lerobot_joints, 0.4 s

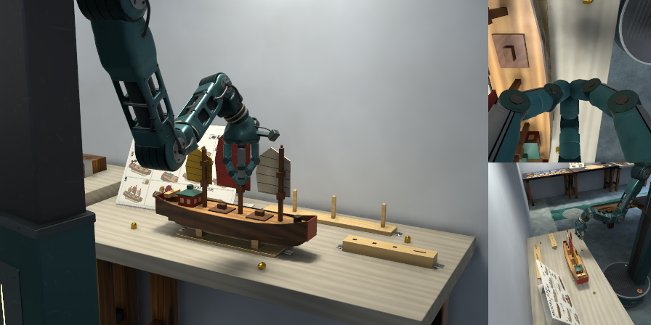R joints -15 19 100 -21 -85 -150, 522 80 958, 0 0 -100, -94 33 0, 0, tips 0 -7 153, 7 4 153, -7 4 153. Torso joints 769. Base. Camera -655 -932 1377, 74 63 -24, 65 -76 0
{"j1.pos": -15.3, "j2.pos": 18.8, "j3.pos": 100.5, "j4.pos": -21.5, "j5.pos": -84.9, "j6.pos": -150.0, "grip.pos": 0, "thumb_x.pos": 0.0, "thumb_y.pos": -7.4, "thumb_z.pos": 153.3, "index_x.pos": 6.7, "index_y.pos": 3.9, "index_z.pos": 153.2, "middle_x.pos": -7.0, "middle_y.pos": 4.0, "middle_z.pos": 153.0, "t1.pos": 768.8, "forward.pos": 0.0, "left.pos": 0.0, "turn_left.pos": 0.0}

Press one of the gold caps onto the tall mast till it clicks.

{"j1.pos": -14.2, "j2.pos": 16.6, "j3.pos": 98.5, "j4.pos": -23.2, "j5.pos": -82.0, "j6.pos": -146.0, "grip.pos": 6, "thumb_x.pos": 0.0, "thumb_y.pos": -16.5, "thumb_z.pos": 152.3, "index_x.pos": 14.2, "index_y.pos": 8.4, "index_z.pos": 152.2, "middle_x.pos": -15.0, "middle_y.pos": 8.5, "middle_z.pos": 152.0, "t1.pos": 768.8, "forward.pos": 0.2, "left.pos": 0.0, "turn_left.pos": 0.0}
